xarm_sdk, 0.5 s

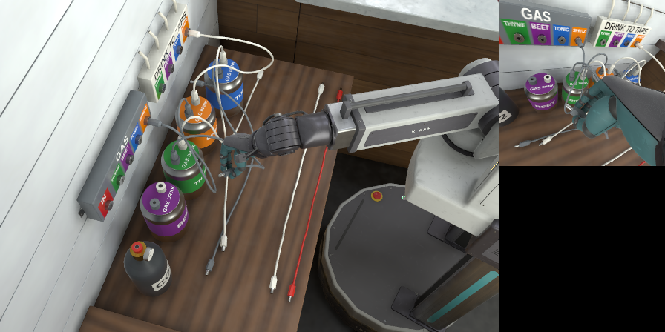R 514 405 1044, 4 38 -93, 90 -41 -13, 11, tips 15 33 121, 23 60 122, 5 59 123, -8 28 65, -17 31 56. Base. Camera 150 905 2155, 26 -42 -87, -85 -53 0
arm.set_servo_cartesian([514.3, 404.8, 1044.0, -172.0, -20.7, 62.7])
arm.set_gripper_position(103)
arm.move_thumb(15.0, 33.4, 121.4)
arm.move_index(23.2, 60.1, 122.1)
arm.move_middle(5.4, 59.3, 122.9)
arm.move_ring(-8.1, 28.3, 64.7)
arm.move_little(-16.6, 30.9, 56.2)
base.move(0.0, 0.0, 0.0)

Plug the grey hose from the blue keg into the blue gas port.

arm.set_servo_cartesian([630.9, 419.3, 1096.6, -168.4, -15.1, 28.9])
arm.set_gripper_position(0)
arm.move_thumb(16.9, 53.2, 113.0)
arm.move_index(22.0, 52.2, 119.9)
arm.move_middle(5.6, 48.1, 117.7)
arm.move_ring(-8.4, 28.5, 63.0)
arm.move_little(-16.0, 30.9, 57.0)
base.move(0.2, 0.1, 0.0)
